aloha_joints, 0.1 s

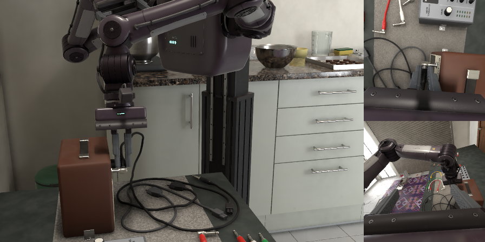R joints 48 49 -13 144 -62 4 -63, 366 2 451, 31 91 -27, 89 -38 -25, 110. L joints 107 27 -121 81 -74 4 16, 590 224 150, 16 20 -97, 81 -59 1, 12. Torso joints 702. Camera 1162 915 505, -71 -64 -28, -67 74 0
[1.867, 0.474, -2.104, 1.412, -1.285, 0.063, 0.287, 0.11, 0.830, 0.856, -0.234, 2.515, -1.077, 0.065, -1.095, 1.00, 0.702]

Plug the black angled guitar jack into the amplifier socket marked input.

[1.875, 0.469, -2.114, 1.408, -1.268, 0.071, 0.284, 0.00, 0.833, 0.855, -0.235, 2.511, -1.078, 0.067, -1.094, 1.00, 0.701]
